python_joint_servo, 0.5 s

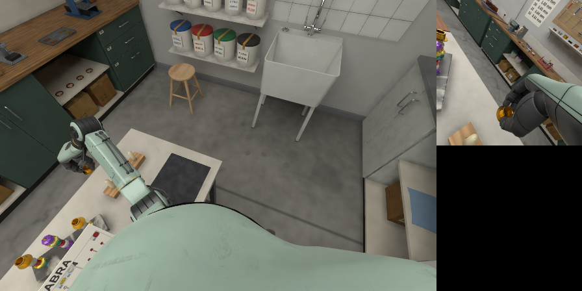R joints -25 33 80 26 -85 -43, 629 373 168, 2 1 -100, 31 95 1, 22, tips 20 34 149, 31 75 150, 8 75 150, -14 52 68. Torso joints 766. Base. Camera 98 -23 878, 53 -18 -83, -32 -95 0
arm.servo_j([-0.440, 0.569, 1.390, 0.457, -1.478, -0.754])
arm.gripper.move(0.022)
arm.move_thumb(0.020, 0.034, 0.149)
arm.move_index(0.031, 0.075, 0.150)
arm.move_middle(0.008, 0.075, 0.150)
arm.move_ring(-0.014, 0.052, 0.068)
torso.move(0.766)
base.move(0.000, 0.000, 0.000)

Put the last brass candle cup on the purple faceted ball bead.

arm.servo_j([-0.551, 0.593, 1.422, 0.569, -1.655, -0.930])
arm.gripper.move(0.007)
arm.move_thumb(0.020, 0.041, 0.147)
arm.move_index(0.030, 0.071, 0.149)
arm.move_middle(0.008, 0.072, 0.148)
arm.move_ring(-0.014, 0.052, 0.067)
